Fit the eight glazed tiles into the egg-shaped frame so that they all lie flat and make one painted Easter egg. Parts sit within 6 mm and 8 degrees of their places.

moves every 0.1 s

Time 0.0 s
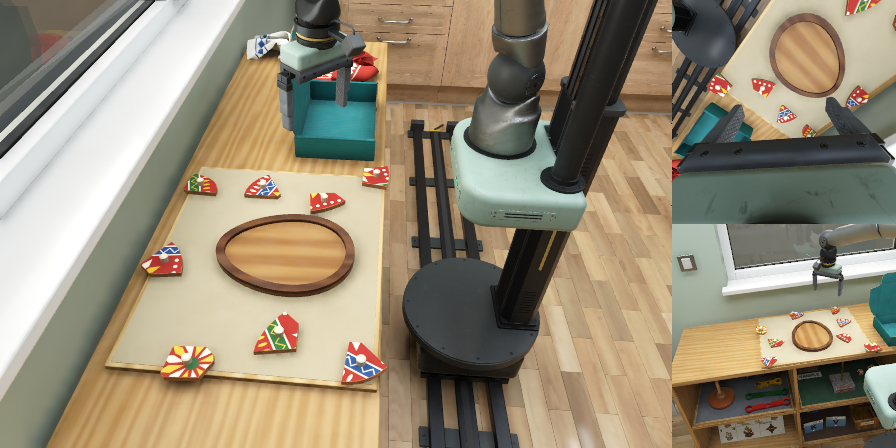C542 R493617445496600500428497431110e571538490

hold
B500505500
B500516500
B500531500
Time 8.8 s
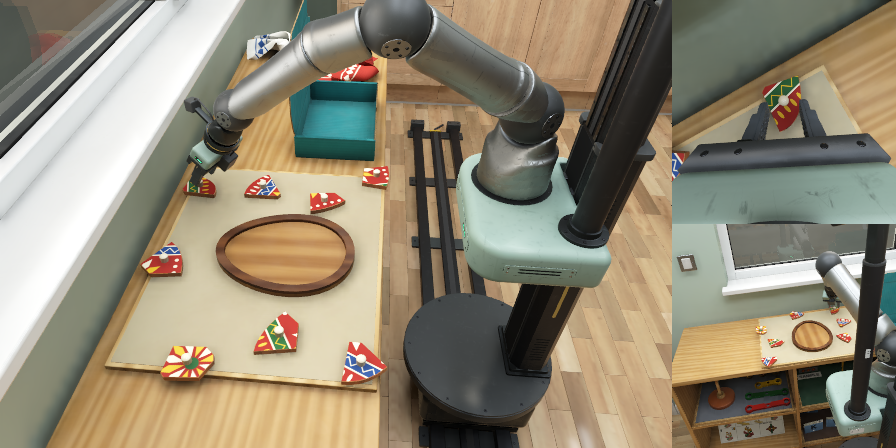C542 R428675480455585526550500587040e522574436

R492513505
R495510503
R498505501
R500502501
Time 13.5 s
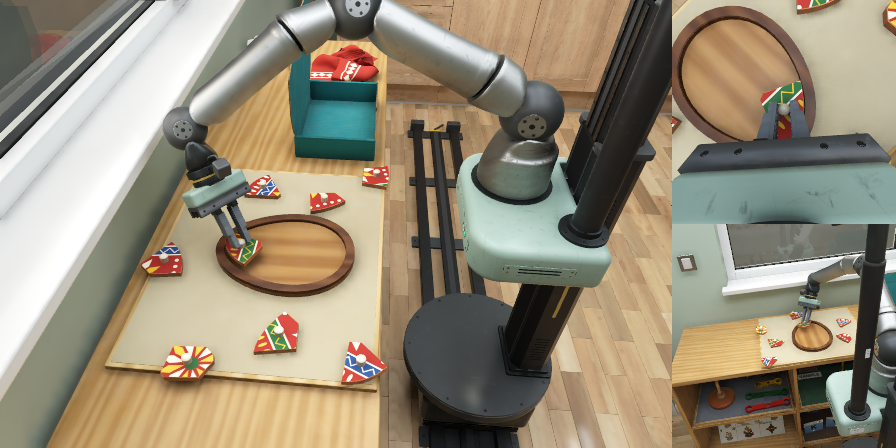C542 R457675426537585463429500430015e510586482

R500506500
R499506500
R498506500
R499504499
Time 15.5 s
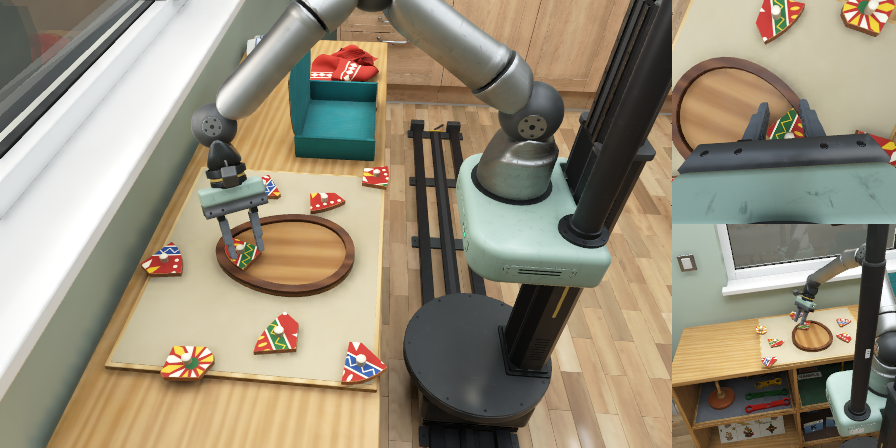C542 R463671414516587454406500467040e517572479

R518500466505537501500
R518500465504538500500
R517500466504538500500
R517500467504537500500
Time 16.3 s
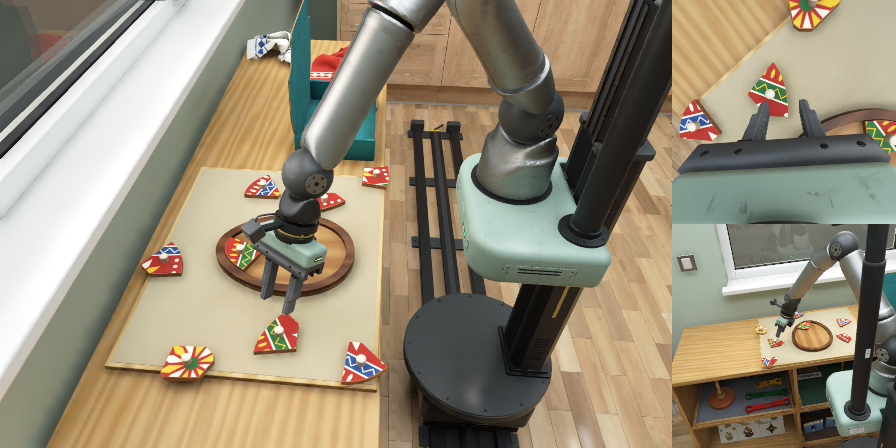C542 R478672386475593472427500568040e542552442

R511503480502523498500e525501457
R506502488501513499500
R502501496
R501501500500501500500
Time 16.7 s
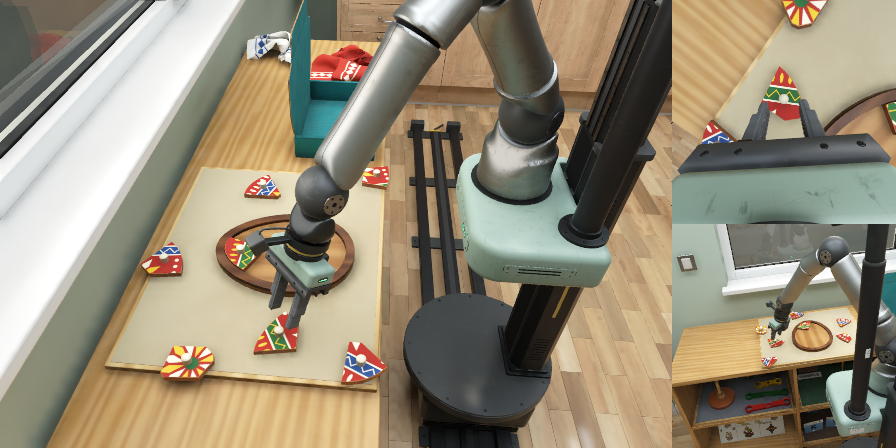C542 R480673382471593478439500580040e549553430

hold
R500500499
hold
R500502499
R498508498
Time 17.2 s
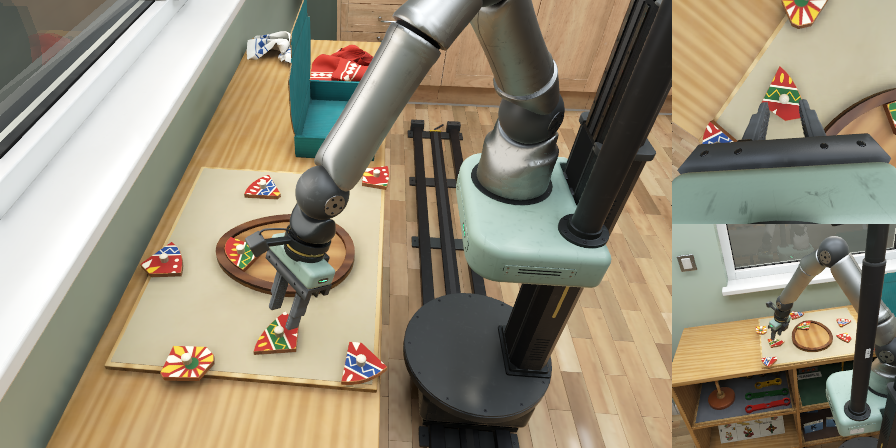C542 R480673382471593478440500580040e549553429

R495514496
R494516496
R495515497
R497510498
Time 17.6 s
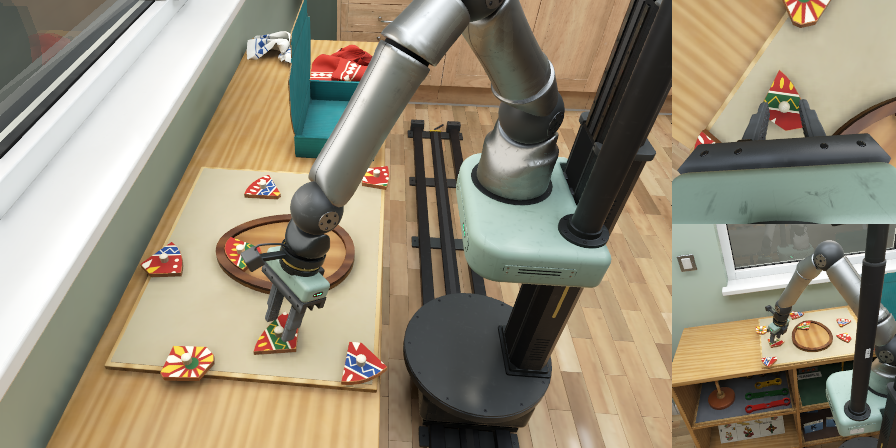C542 R478679380472593478440500580040e544557427

R498505498
hold
hold
R500500500500500500460
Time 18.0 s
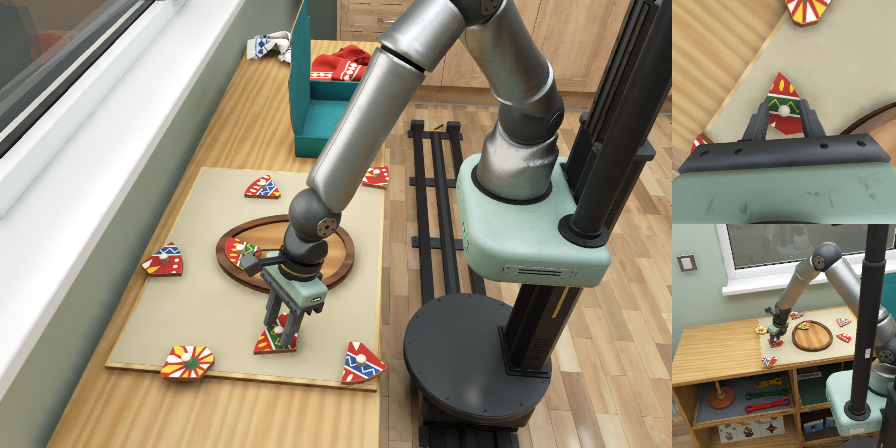C542 R478681380471593478440500580040e543558426

hold
hold
hold
hold
hold
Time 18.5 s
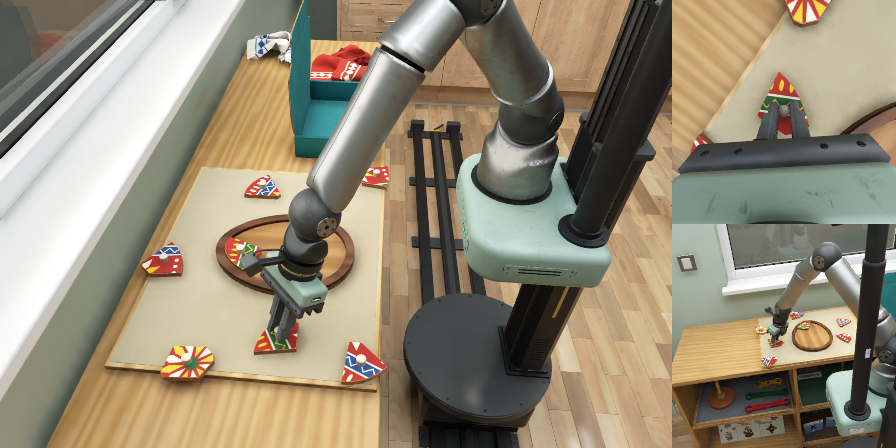C542 R478681380472593478440500580015e543558426

R500494500
R500487501
R500479503
R498474508500502500500
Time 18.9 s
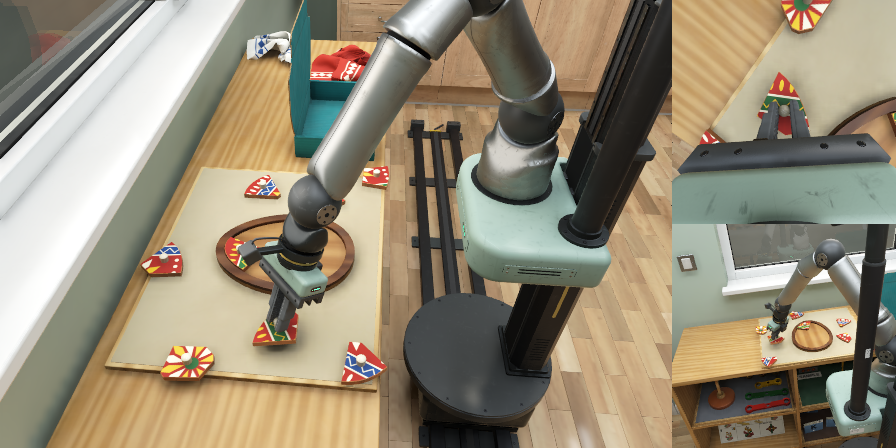C542 R477674381471593478440500580015e546555428

R494479523500506500500
R490490540500510500500
R486497552500513500500
R485499558500515500500
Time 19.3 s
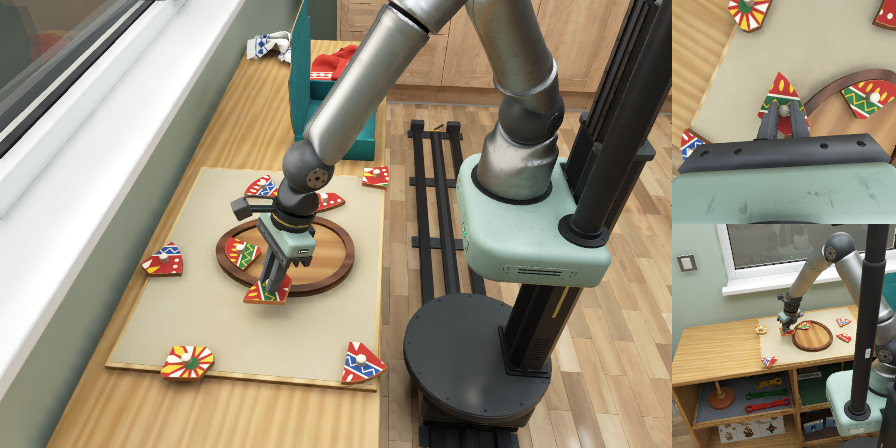C542 R472670399468593483454500589015e548550435

R485499559500515500500
R485500560500515500500
R485500560501515500500
R485500557501514500500
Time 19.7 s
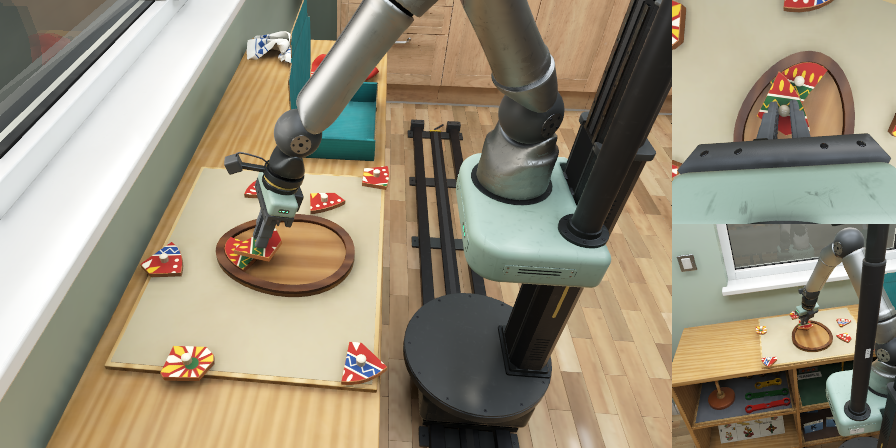C542 R466670426465593491476500597015e546549444

R488503549500512500500
R491507538500510500500
R495509521500506500500
R498510507
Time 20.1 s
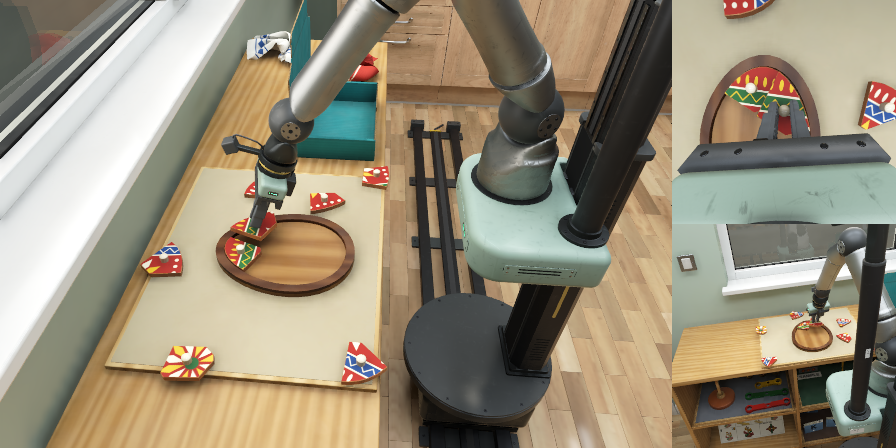C542 R462673440464593495488500599015e542550449

R500508501
R500504500
hold
hold
R500502500
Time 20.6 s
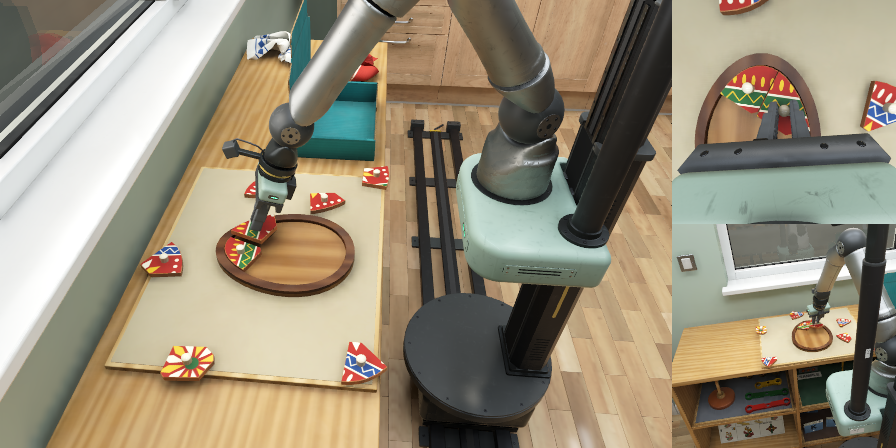C542 R462675440464593495487500599015e541551449

R499504500
R499505500
R500506500
R500506500
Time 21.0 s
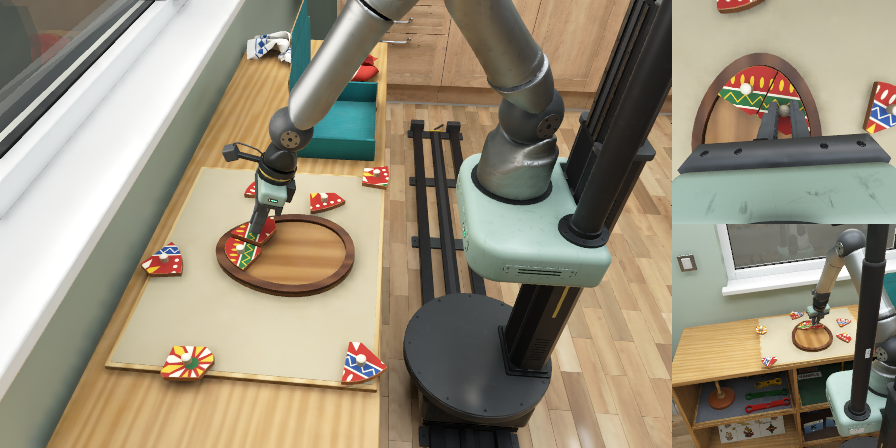C542 R462677440464593495487500599015e539552449

R498505500
R498504499
hold
R500501500
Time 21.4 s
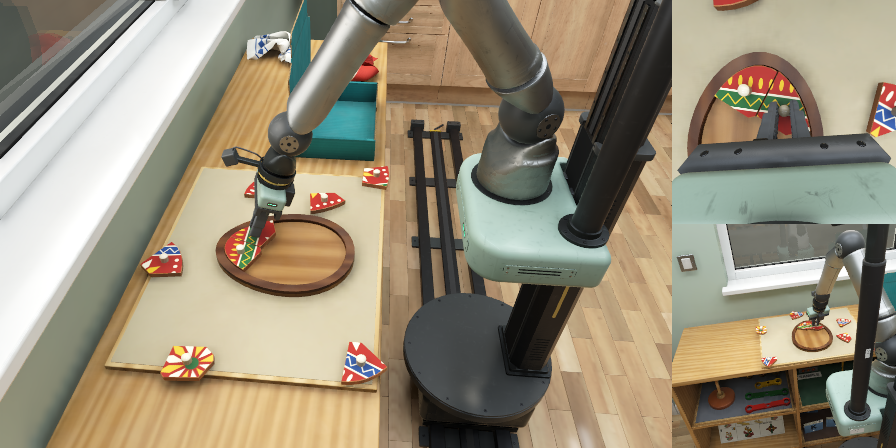C542 R461679440464593495487500599015e538553449

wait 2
R500501500500500500515
hold
R500500500
hold
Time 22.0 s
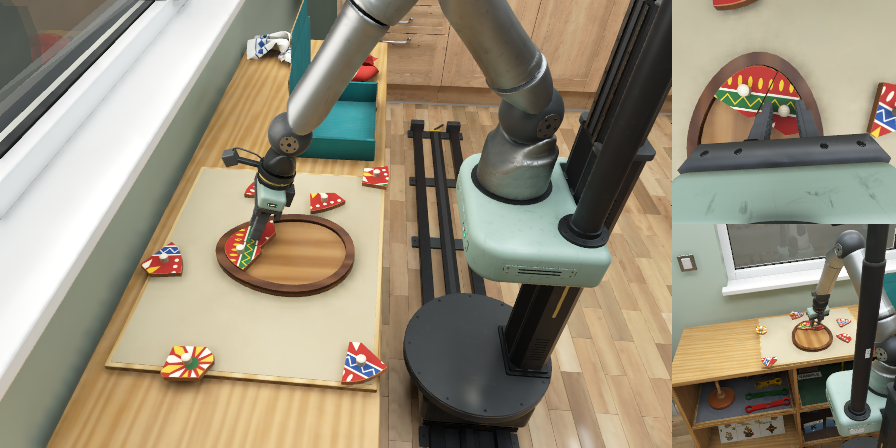C542 R461679440464593495487500599030e538553449

R500498500
R500494500
R503488502500503500510
R506483505500507500500
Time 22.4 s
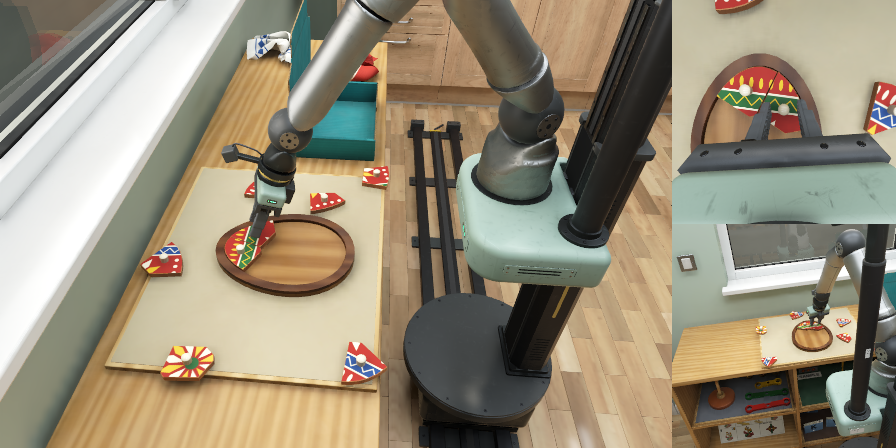C542 R462676440464593496489500599040e540551448

R515484512500516499500
R527490521500528498500
R537495528500537498500
R540498531500542498500
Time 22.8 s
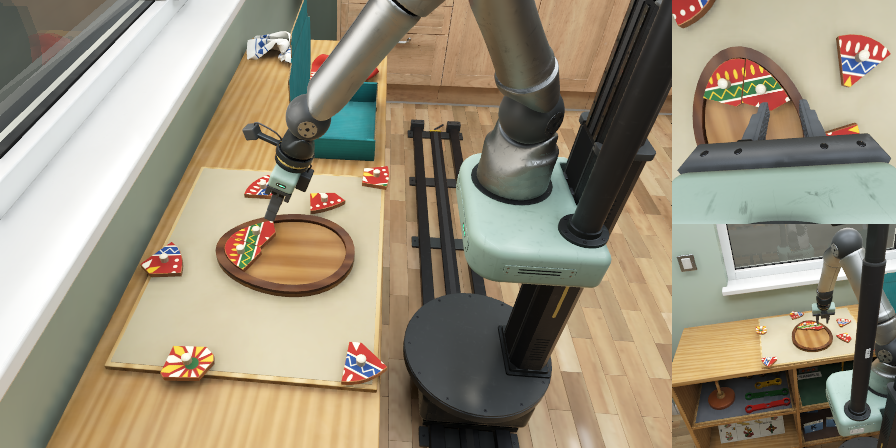C542 R473671449467594509528501596040e551547439

R542500532500544498500
R542502532500543498500e518506468
R539503530500539499500e513507474
R532504525500533499500e507507481
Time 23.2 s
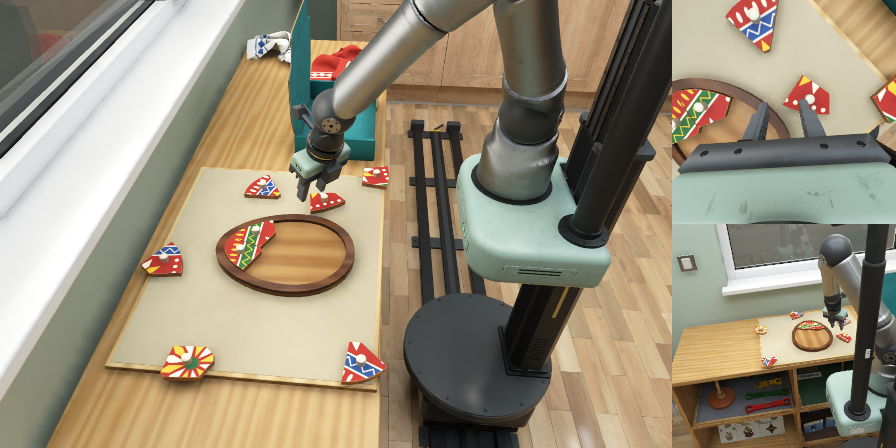C542 R491672462481595525580501561040e559549426

R522503517500522499500e502505488
R510502508500510499500e500503494
R503501502500503500500e499502497
R500501500500501500500
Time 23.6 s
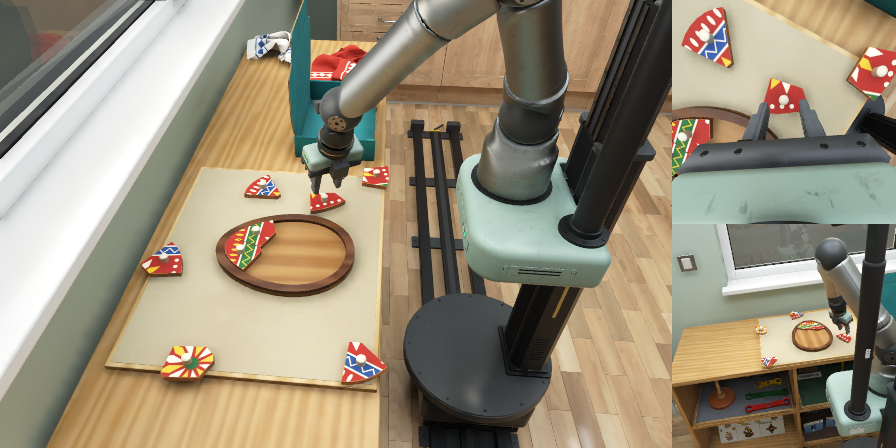C542 R497673467487595528591500543040e560550423

hold
R500500500
hold
R500504501
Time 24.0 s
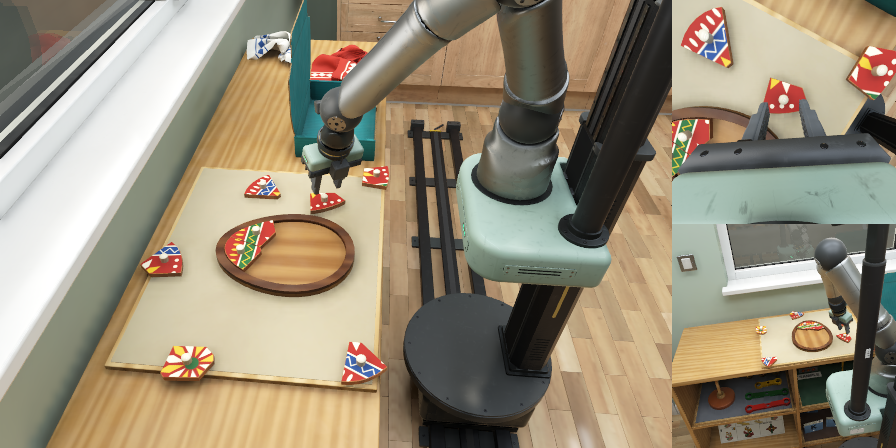C542 R497673467487595528591500542040e559550423

R498511503
R497516505
R497517505
R498514504
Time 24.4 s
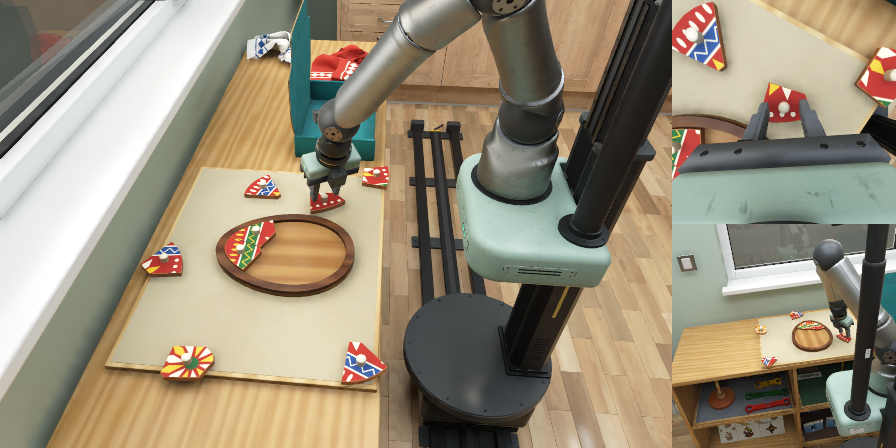C542 R496680469487595528591500542040e553553424

R499508502
R500504501
R500501500
hold
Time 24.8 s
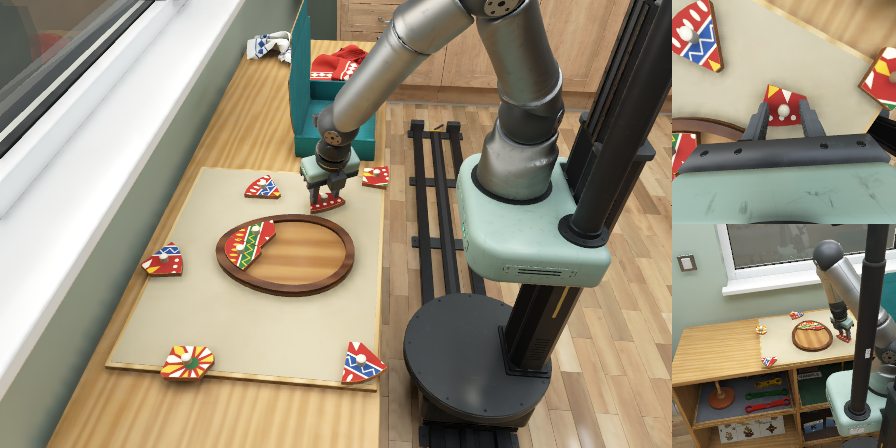C542 R496681469487595528591500542040e551554424

R500500500500500500460
R500500500
hold
hold
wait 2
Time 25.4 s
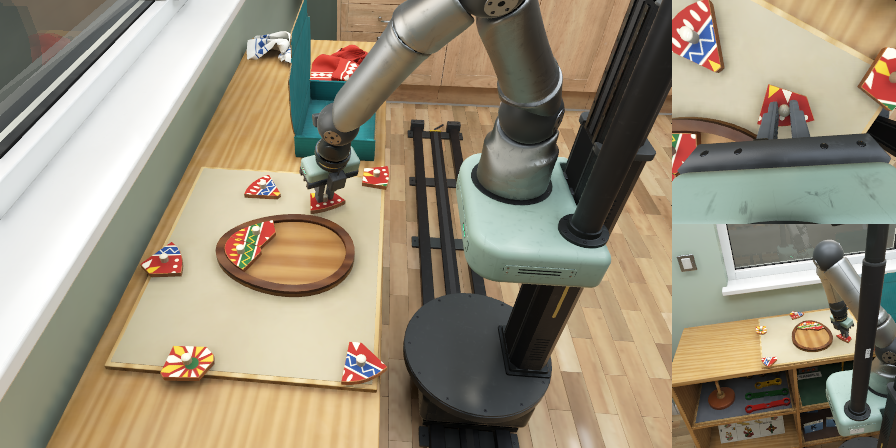C542 R496681469487595528591500542015e551554424

R500494500
R500487500
R500479499500498500500
R499474498500494500500
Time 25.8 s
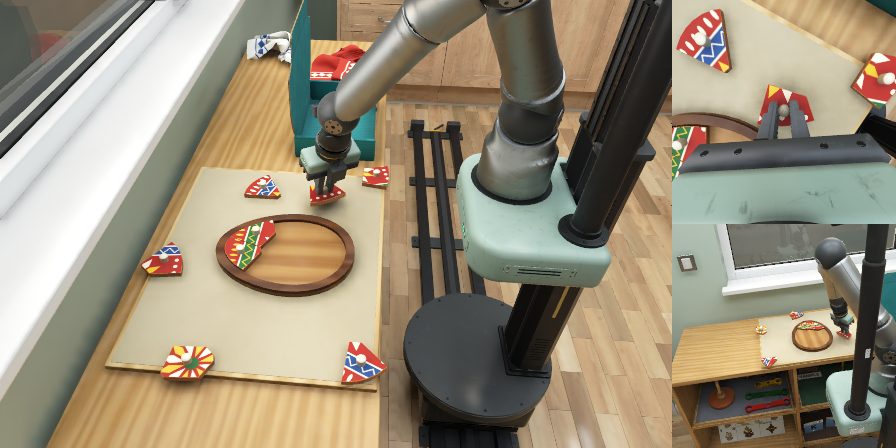C542 R495674469486595527589500545015e555552425

R496479495500484500500
R494489491500473500500
R492496489500466500500
R492499488500462500500
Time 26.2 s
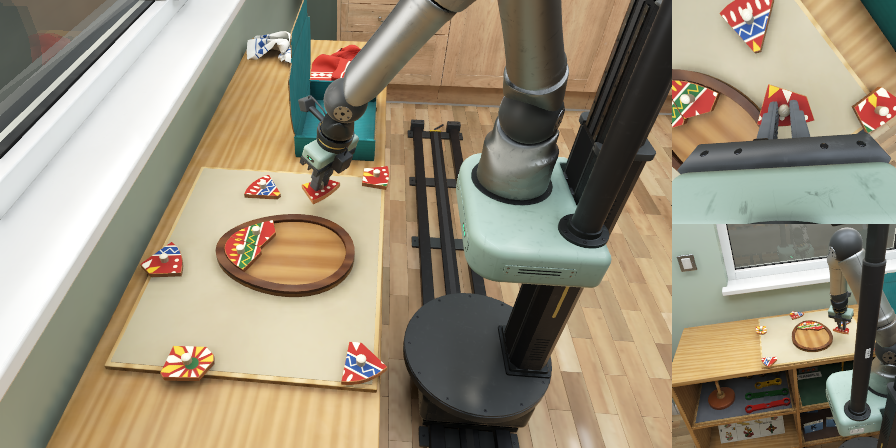C542 R493670465476595519562500578015e561544435

R492500486500460500500
R491500486500460500500
R492500486499460500500e494494538
R492499487499461500500e494497533
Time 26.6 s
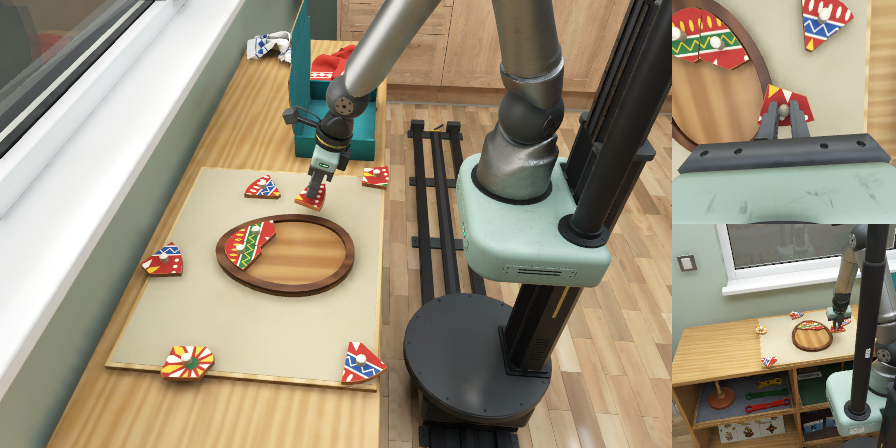C542 R489670459470595504513500599015e559540452

R493499487500462500500e492499531
R493500487500462500500e491501531
R493500487499461500500
R493500486499460500500
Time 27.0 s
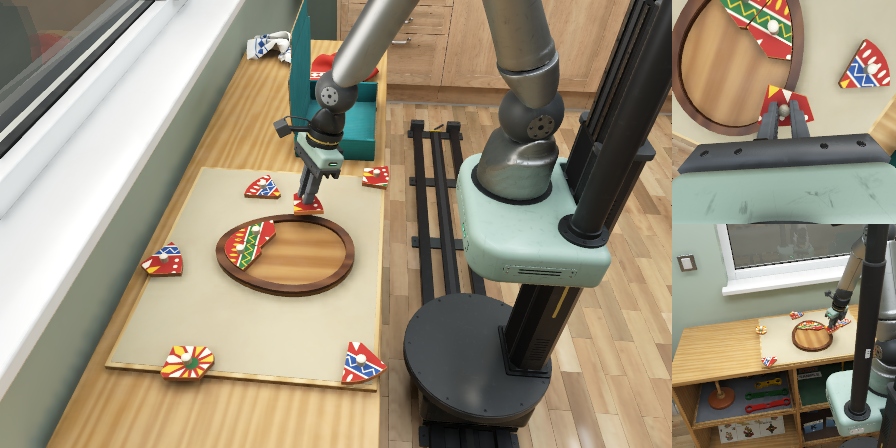C542 R486670453474595484449500586015e555541465

R493500486500460500500
R493500486500459500500
R493500487500459500500
R493500487500460500500
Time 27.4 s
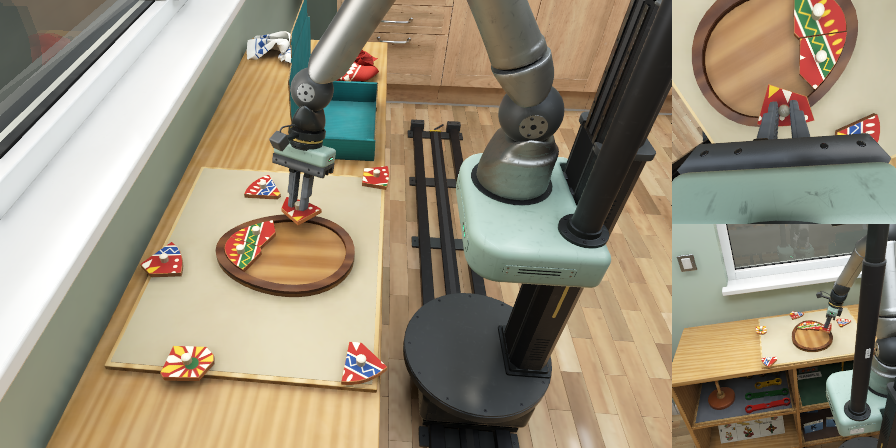C542 R483670447488595472408500539015e548544473

R494503489500465500500
R496506491499472500500
R498508495499482500500
R499510498500492500500
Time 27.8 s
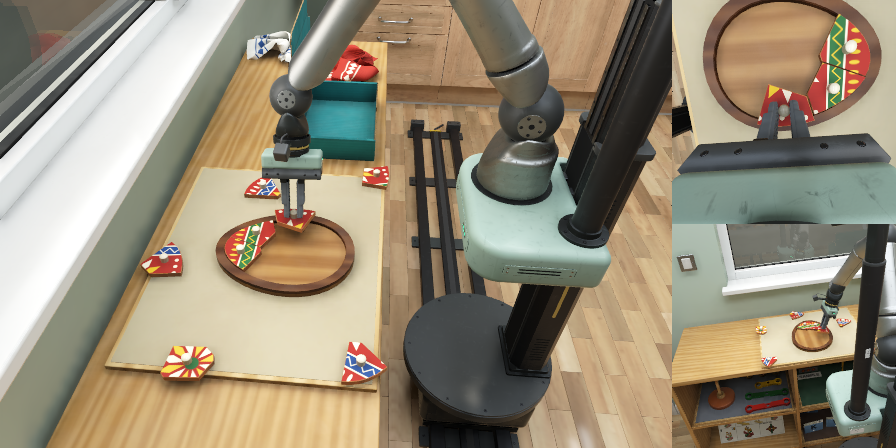C542 R481673444499595469400500503015e541549477

R500509499e494504497
R499505500
R500502500
R500500500
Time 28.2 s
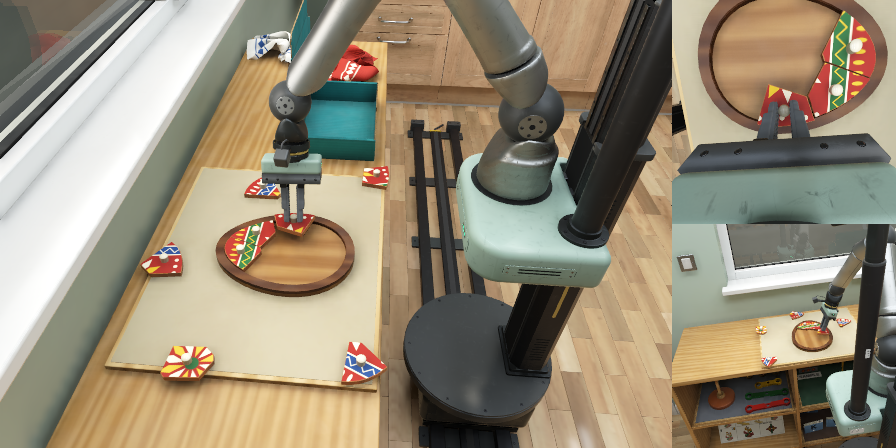C542 R481675443499595469400500503015e539551477

hold
hold
R500502500
R500504500500500501500
R499505500
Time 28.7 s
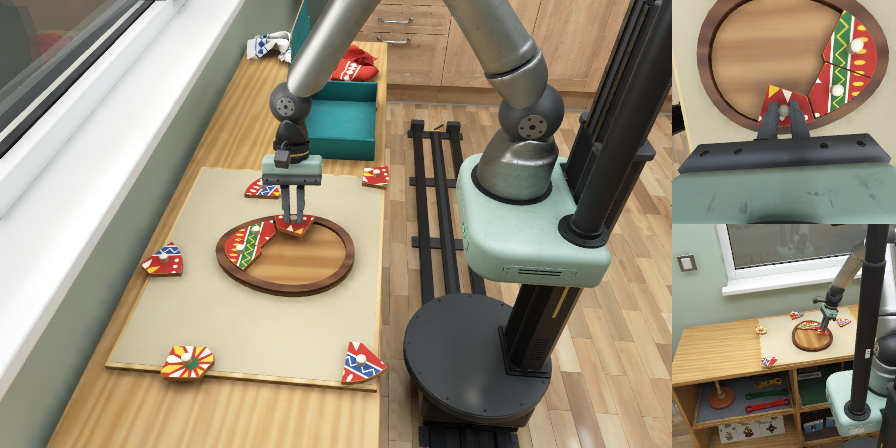C542 R481676443499595469400500503015e538551477

R500506500
R500506502
R500505503
R500504502
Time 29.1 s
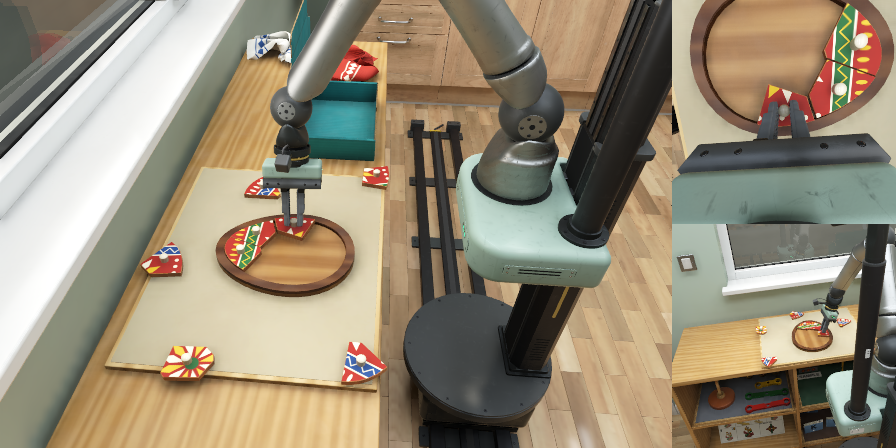C542 R481678444499595469400499503015e537552477

R500503500
hold
hold
R500500500500500500516
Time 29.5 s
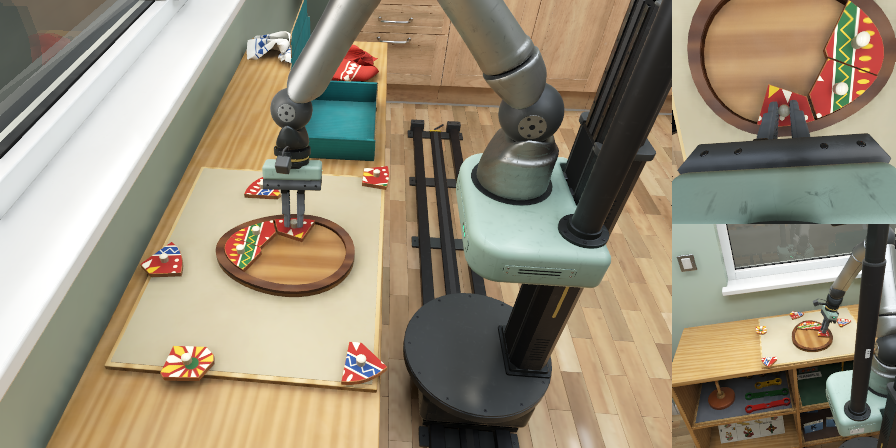C542 R481679444499595469400499503015e536553478

hold
hold
hold
R500498500
R500495500
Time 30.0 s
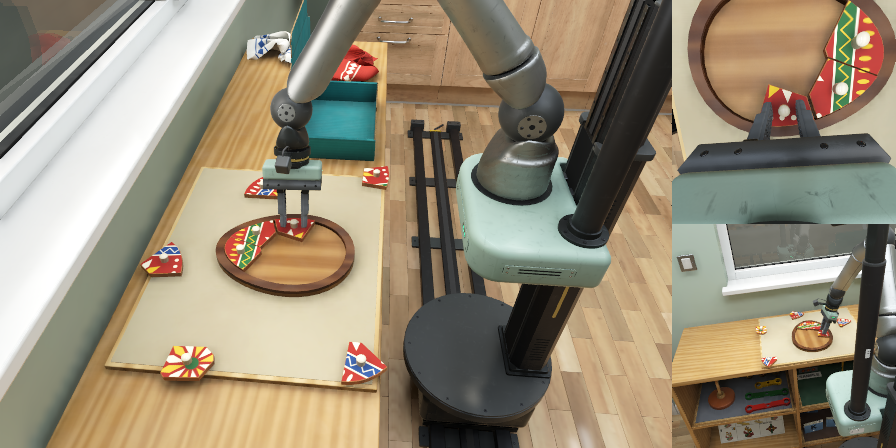C542 R481679444499595469400499503031e536553478

R501489497500502500510
R503482492500505500500
R508483481500513500500
R514490465500524500500
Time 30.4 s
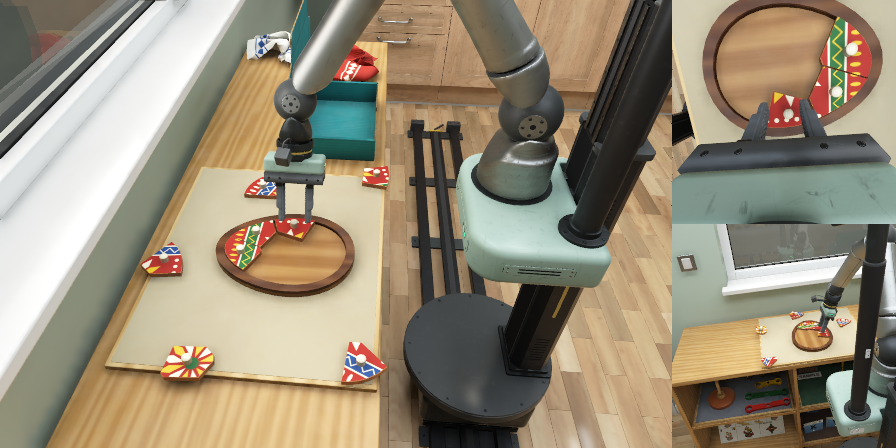C542 R482673441496595469400499509041e542548474

R518496454500531500500
R520498452500533500500
R519499454500532500500
R517500459500528500500e517495464
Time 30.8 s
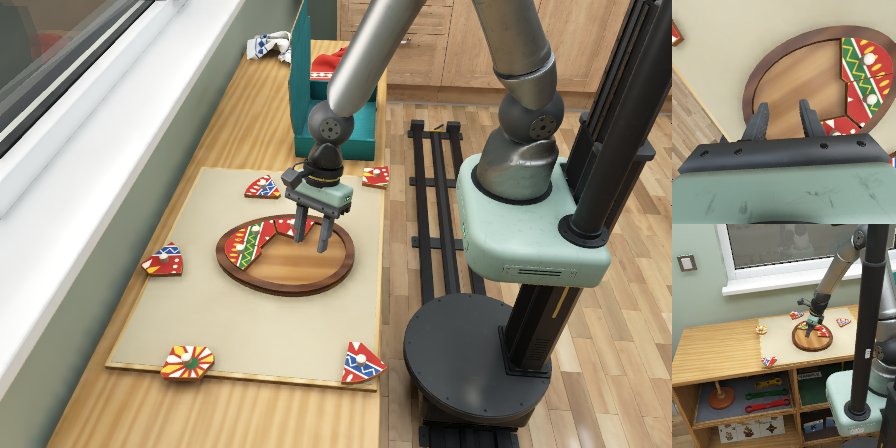C542 R491671419481595475419499558041e551543457

R515500463499525500500e516498466
R514500465499525500500e519499462
R515500465500524500500e522501459
R515500466500523500500e524504460
